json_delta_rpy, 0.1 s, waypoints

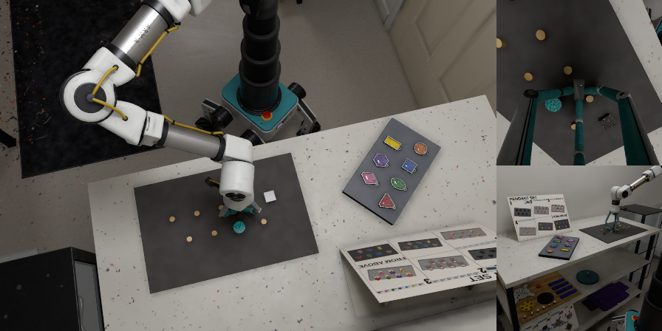R 343 -487 18, 0 0 -100, 19 98 0, 21, tips 0 -18 199, 14 9 199, -14 8 198. Base. Camera 544 -661 1242, -21 22 -95, 74 67 -1

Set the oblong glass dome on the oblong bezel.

{"arm": {"position": {"x": 0.0, "y": 0.0, "z": 4.0}, "grip": 0.04, "thumb": {"thumb_x": 0.0, "thumb_y": 5.1, "thumb_z": -1.2}, "index": {"index_x": -7.0, "index_y": -5.0, "index_z": -2.7}, "middle": {"middle_x": 7.4, "middle_y": -3.9, "middle_z": -2.5}}, "base": {"forward": 0.2, "left": -0.9, "turn_left": 0.1}}
